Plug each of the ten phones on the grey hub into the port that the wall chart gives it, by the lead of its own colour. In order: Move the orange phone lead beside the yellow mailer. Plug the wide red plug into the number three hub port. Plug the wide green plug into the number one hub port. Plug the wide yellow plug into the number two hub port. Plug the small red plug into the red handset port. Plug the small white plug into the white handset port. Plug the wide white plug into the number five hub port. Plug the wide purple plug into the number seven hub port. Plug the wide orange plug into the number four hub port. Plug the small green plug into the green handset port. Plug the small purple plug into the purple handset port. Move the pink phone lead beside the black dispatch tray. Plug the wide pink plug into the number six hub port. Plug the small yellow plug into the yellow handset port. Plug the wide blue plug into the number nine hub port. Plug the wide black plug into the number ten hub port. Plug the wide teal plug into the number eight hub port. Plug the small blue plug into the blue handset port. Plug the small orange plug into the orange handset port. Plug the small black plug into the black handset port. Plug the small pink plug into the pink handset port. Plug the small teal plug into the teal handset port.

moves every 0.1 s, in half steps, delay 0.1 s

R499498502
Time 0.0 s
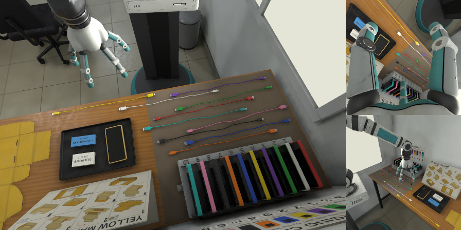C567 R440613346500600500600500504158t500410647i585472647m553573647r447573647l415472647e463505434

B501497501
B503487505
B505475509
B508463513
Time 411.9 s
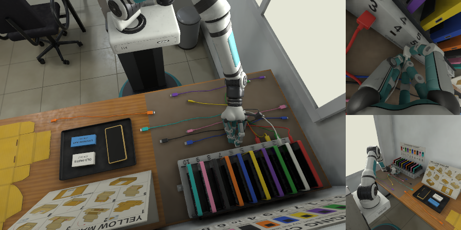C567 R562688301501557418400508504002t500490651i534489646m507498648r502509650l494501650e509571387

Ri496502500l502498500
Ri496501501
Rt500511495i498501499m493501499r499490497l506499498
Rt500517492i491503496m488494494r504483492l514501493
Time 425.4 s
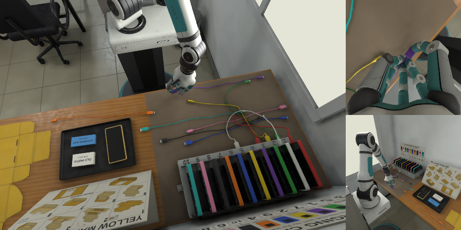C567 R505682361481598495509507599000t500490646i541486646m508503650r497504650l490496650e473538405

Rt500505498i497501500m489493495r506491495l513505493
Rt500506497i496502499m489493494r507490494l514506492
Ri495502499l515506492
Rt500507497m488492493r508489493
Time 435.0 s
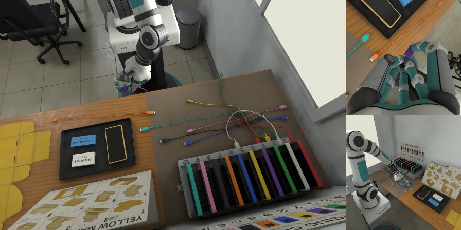C567 R452654347451585479486516598000t500491646i541486646m508500649r498505650l491497651e449530425

hold
hold
R512480497498496500500
R527462491498494500500
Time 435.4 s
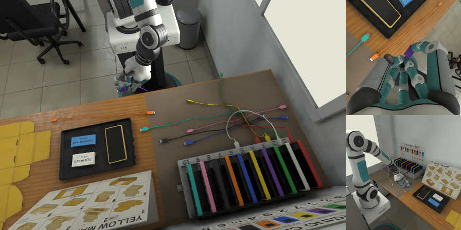C567 R453654347451585479485516598000t500491646i541486646m508500649r498505650l491497651e449530426

R534450489499494502500
R536448489499492502500
R536446487499492502500
R536444487499494502500i494503498r507488493l517506491
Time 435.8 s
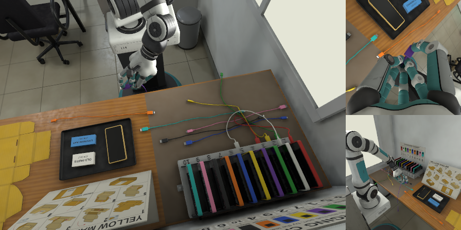C567 R461643344451583474479517596000t500491646i541486646m508500649r498505650l491497651e447530429

R538446487499494502500
R537448485499492502500
R537446485497488505500l516506492
R537446485497484505500
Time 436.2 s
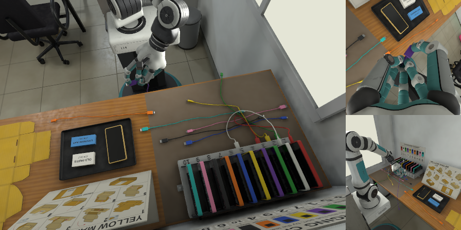C567 R469631341451582471473518595000t500491646i541486646m508500649r498505650l491496651e446530430

R537448483495482505500
R535448483495480505500
R535448483495480505500
R537448483495482503500
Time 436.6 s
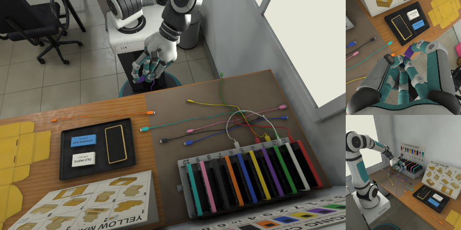C567 R478620337452579461459520589000t500491647i541486646m508500649r498505650l492497651e445530431

R537448483495482505500
R536450481495480505500
R537452476495480505500
R538456472493480506500
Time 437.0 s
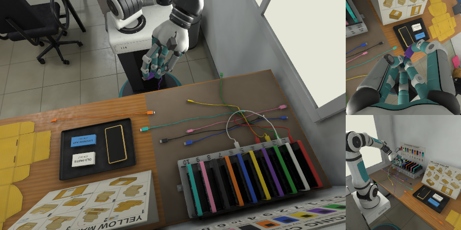C567 R486610333455576453448521583000t500491647i541486646m508500649r498505650l492497651e445530430

R541462465493478506500
R540470461495480503500
R540480455495482503500
R539490451495482503500
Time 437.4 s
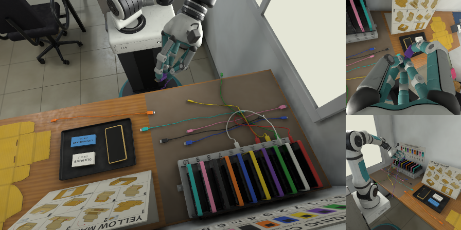C567 R495602325460572443435521573000t500491647i541486646m508500649r498505650l492497651e448530428

R537498448494484501500t500507496l517506491
R534504446494484501500t500508496i492503498m486491493r508486492l518507491
R532508445494484501500t500509495i491504497m485490491r509485490l519507489
R532510445494486501500l520507489
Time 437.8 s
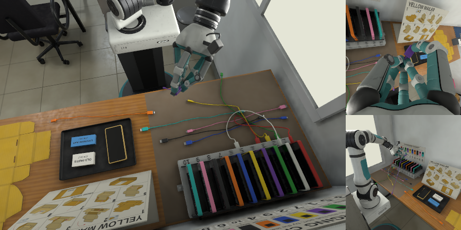C567 R505601312467569435425522562000t500491646i541485646m508500649r499505650l492497651e456531420

R532510445492486502500
R530510447494484501500
R523506459496486501500
R514504472496492501500
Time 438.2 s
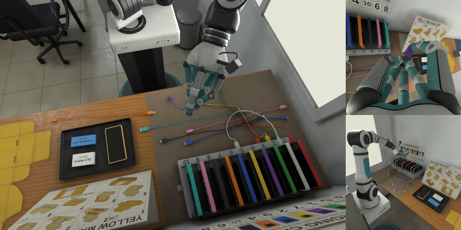C567 R512604301472566430419523554000t500492646i541485646m508498648r500505649l492498651e461533414

R505500486t500507496i492504498m486494493r507486492l517505491
R501498498t500506497i494503499m488495495r505488494l515505493
hold
Ri494503498m487495494
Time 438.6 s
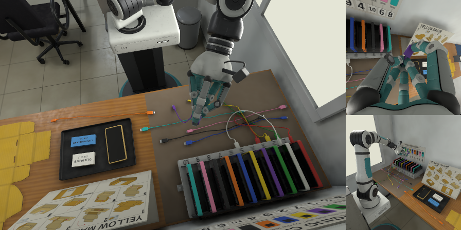C567 R514604297474565428417523551000t500492646i541485646m508498649r500505649l492498651e463533412

hold
hold
Rr506488493l516505492
hold
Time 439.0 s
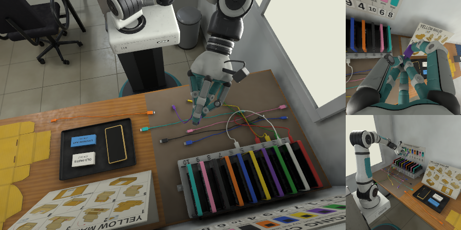C567 R514604297474564428417523551000t500491646i541485646m508498648r500505649l492498651e463533412

R497496503r506487493
hold
Rm487495494
Rt500507496i493504498
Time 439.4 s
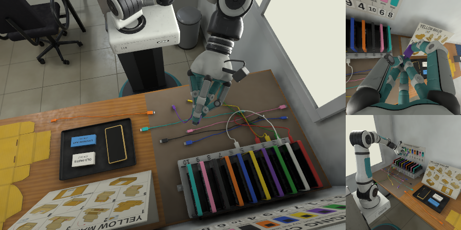C567 R514604297474564428417523551000t500491646i541485646m507497648r500505649l492498651e463533412

Rr506486492l517505491
Rm487494494
hold
Ri492504498
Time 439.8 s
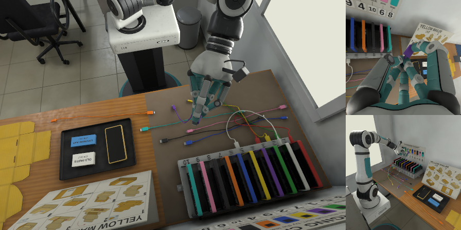C567 R514604297474564428417523551000t500492646i541486646m507497648r500506649l492498651e463533412

R503502503500498500500t500507496m486494493r507485491l518505491
R521510509501496498500t500508496
R541522515501492498500i491504498m486493493
R556532519504490499500r507484491
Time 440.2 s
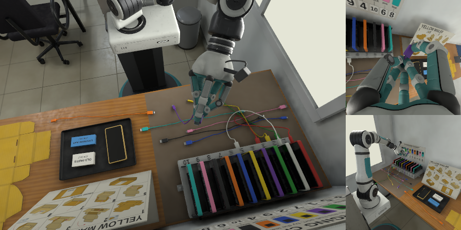C567 R518606298476565428416524549000t500492646i541486646m507497648r500506650l492498651e465534411

R565538523504488499500i491504497l519505490
R570540524504488499500t500508495m486492492r508483490
R568542524504488499500
R564546525505488497500
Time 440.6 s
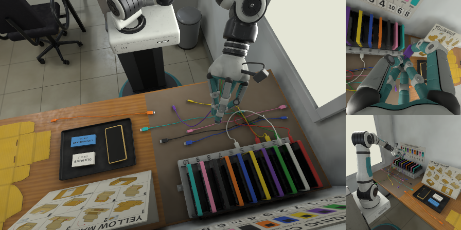C567 R533615303482567428412522543000t500492646i541486646m507497648r500506650l492498651e472536408

R558552525505486497500
R552558526506486499500
R544564526504486499500
R537568526504484499500
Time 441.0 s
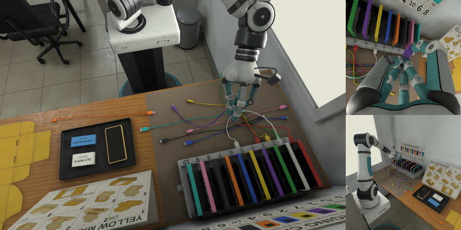C567 R545626307489570429409522536000t500492646i541486646m507497648r500506650l492498651e477539406

R530572528506484499500
R525574527506484499500
R522570523504486499500
R517556520503490497500
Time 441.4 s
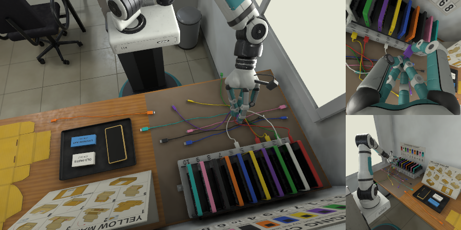C567 R553642313497572431406521526000t500491646i541486646m507497648r500506650l492498651e483542404

R515542517503492497500
R511532512502492500500
R506524509502494500500
R501510506
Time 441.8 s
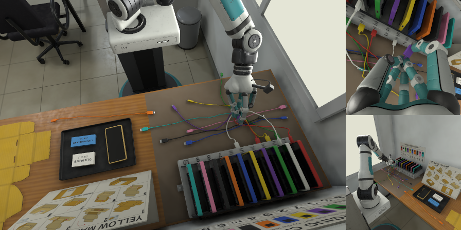C567 R557653316502574433404521520000t500491646i541486646m507497648r500506650l492498651e487545403

hold
hold
hold
hold
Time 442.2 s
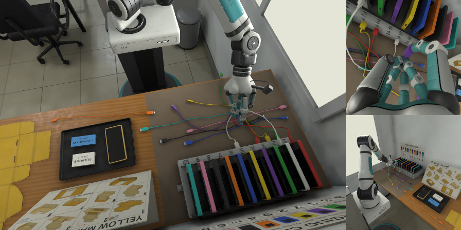C567 R557654317503574433404521519000t500491646i541486646m507497648r500506650l492498651e488545402

hold
hold
hold
hold
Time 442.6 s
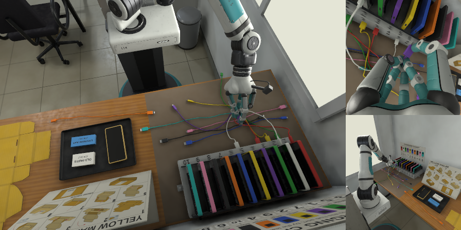C567 R557654317503574433404521519000t500491646i541486646m507497648r500506650l492498651e488545402

hold
hold
hold
hold
